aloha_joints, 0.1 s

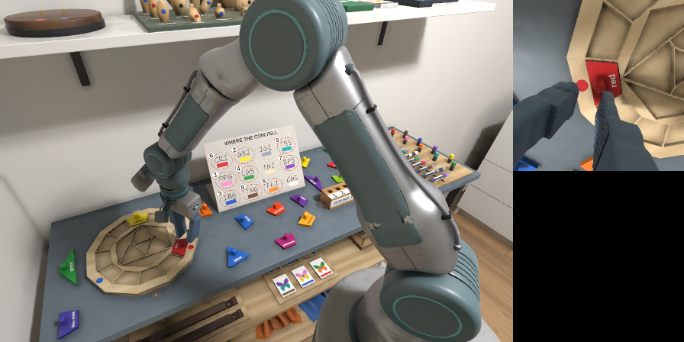R joints -11 33 107 0 38 91, 554 105 881, 3 0 -100, 98 18 3, 22. Torso joints 145. Base. Camera 68 364 1467, 53 -61 -59, -75 -66 1
[-0.199, 0.569, 1.873, -0.006, 0.666, 1.589, 0.24, 0.145, 0.000, 0.000, 0.000]

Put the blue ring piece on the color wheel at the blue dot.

[-0.126, 0.517, 1.929, 0.000, 0.663, 1.432, 0.24, 0.145, 0.000, 0.000, 0.000]
